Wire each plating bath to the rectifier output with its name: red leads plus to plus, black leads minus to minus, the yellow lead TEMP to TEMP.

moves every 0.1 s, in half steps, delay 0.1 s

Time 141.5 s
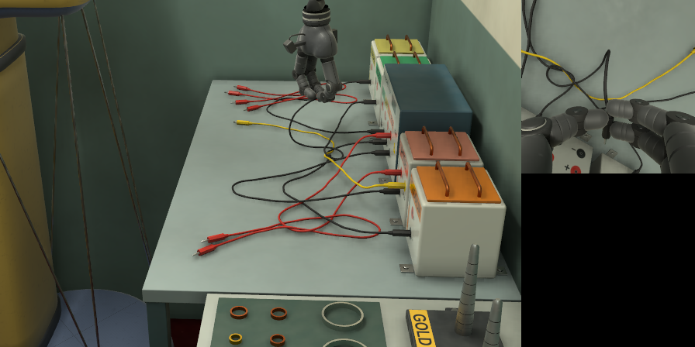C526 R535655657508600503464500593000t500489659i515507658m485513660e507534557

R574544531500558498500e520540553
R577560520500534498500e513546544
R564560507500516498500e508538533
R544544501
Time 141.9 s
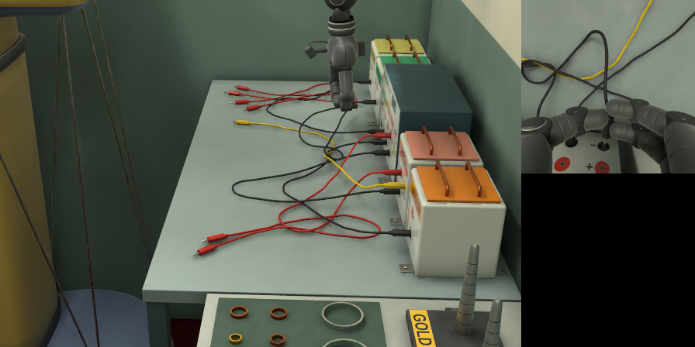C526 R551666662508600500500500600000t500489659i515507658m485513660e511542569

R521522501
hold
Rt500521485i500486492
Rt500518488i500489494m500482491
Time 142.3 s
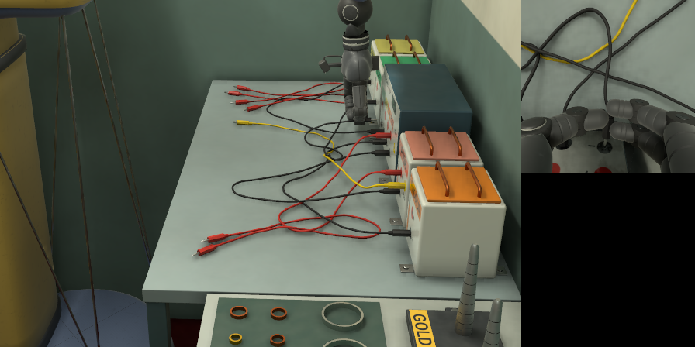C526 R556670662508600500501500600000t500489659i515507658m485513660e511544570

Rt500516489i500490494m500484492
hold
Rt500517488m500484491
hold
hold
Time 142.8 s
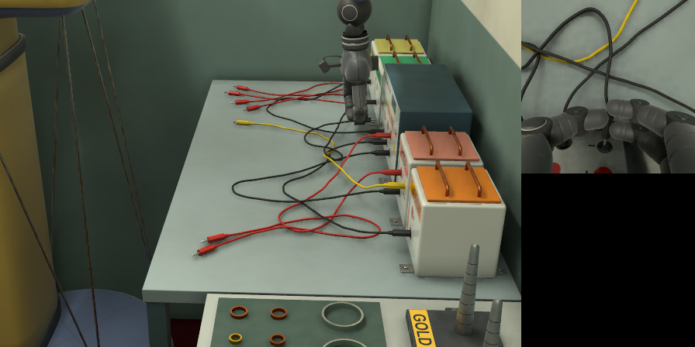C526 R556670662509600500501500600000t500489659i515508659m485513661e511544570

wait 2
R498498500500498500500
R502500500500490502500
R504502501501484504500
R509502502
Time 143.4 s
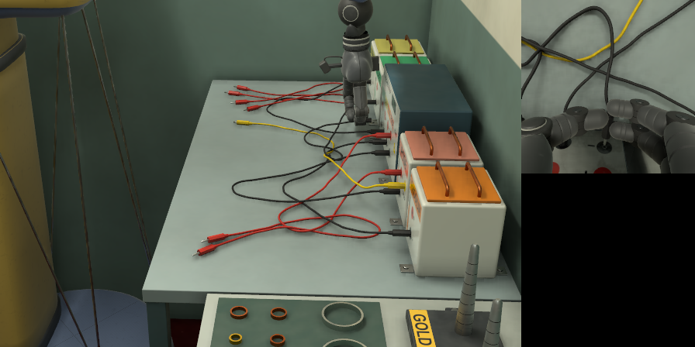C526 R556671662507600501494500600000t500489659i515508659m485513661e511544570

R509502502
R506502500
R508502500
R508502500
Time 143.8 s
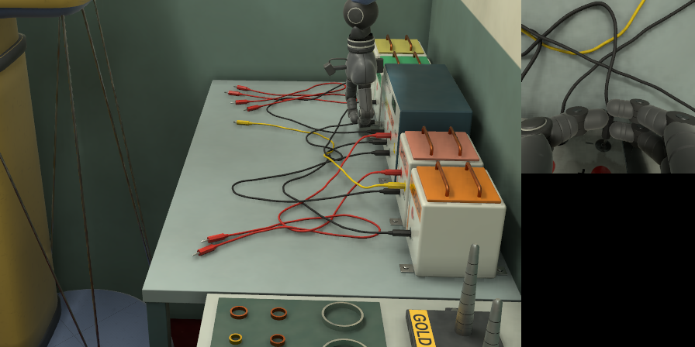C526 R559672662507600501493499600000t500489659i515508659m485513661e511544570

R509498502
R509496502
R513496501t500519487i500487492m500482490
R513496501t500522484i500484490m500479488
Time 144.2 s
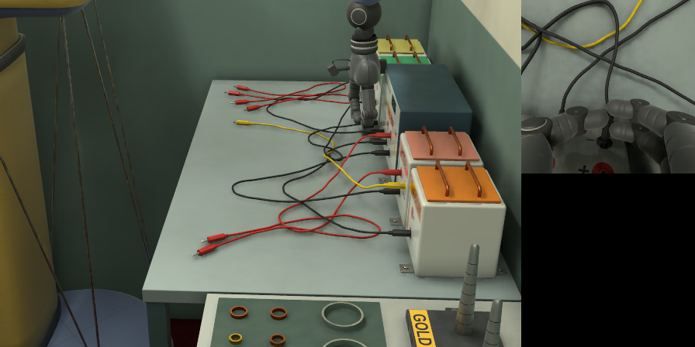C526 R560672662507600501493499600000t500489659i515508659m485513661e511544571

R515494500t500522483i500484489m500479487
R519492501
R521492501m500478487
R519492501t500523483i500484490
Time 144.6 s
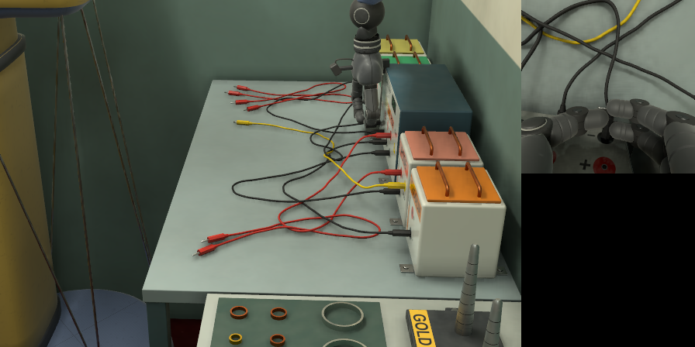C526 R562672662506600501493499600000t500489659i515507659m485513661e512544572

hold
hold
R509494502t500520484i500486491m500481488
R502494501t500508492i500496496m500491493
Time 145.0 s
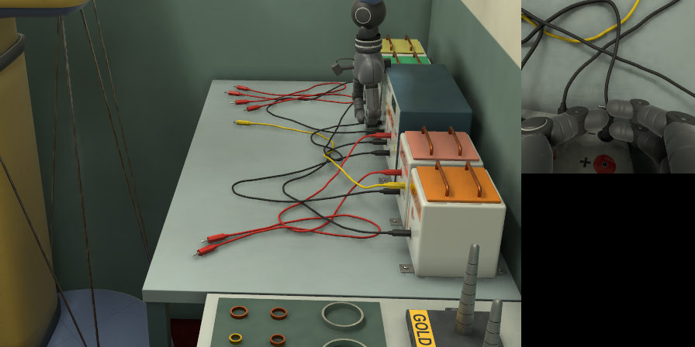C526 R562671662507600501493499600000t500489660i515507659m485513661e512544572

R500494502t500495497i500508500m500503497
Rt500490499i500512501m500508499
Rt500489500i500512502m500509500
R494490501t500492501m500507501
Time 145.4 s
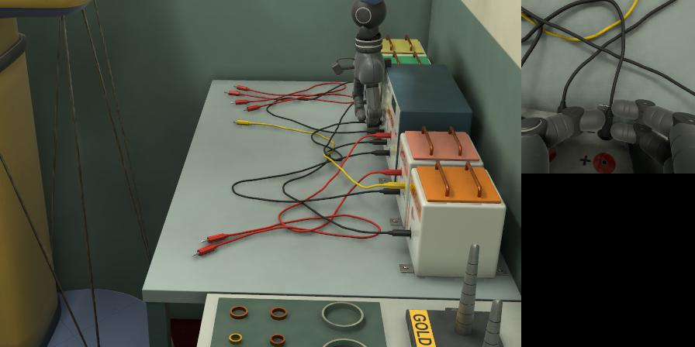C526 R563671662507600501493499600015t500481658i515517660m485518660e512544572

R482470502t500497500i500503500m500502500e500482494
R468450502500498500500
R437436504500496500500t500501500i500499500
R409436507498488500500
